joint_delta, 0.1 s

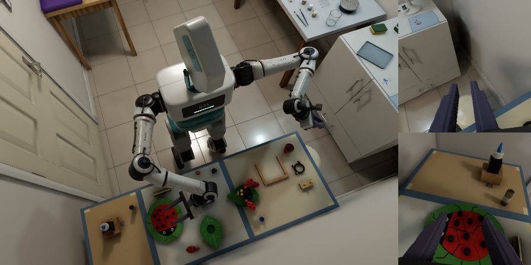R joints 105 20 -122 87 -103 108 146, 518 -311 134, 7 -78 -62, -100 -9 -1, 61. L joints 134 84 -124 132 55 -112 -75, 380 517 229, 27 69 -67, 93 -36 0, 21. Torso joints 383. Base. Camera 650 -180 1339, -37 11 -92, 35 94 -3

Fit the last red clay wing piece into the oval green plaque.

R529501493516528507503540 L500499500500501500500500 B500500500
